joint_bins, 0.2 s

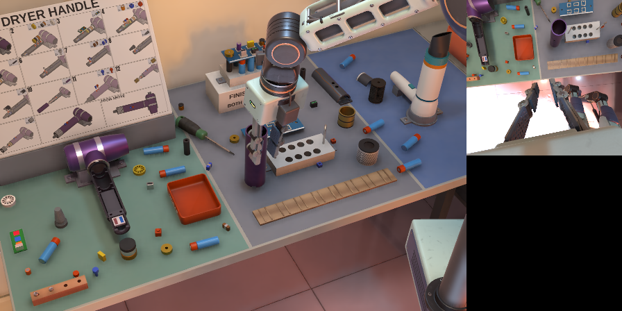R joints -37 18 37 108 -22 52 53, 233 430 263, 15 9 -99, 52 -85 0, 29. Torso joints 345. Base. Camera -702 495 1125, 73 0 -68, 0 -100 0

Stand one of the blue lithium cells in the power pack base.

128 132 129 139 116 106 113 53 128 128 128 128
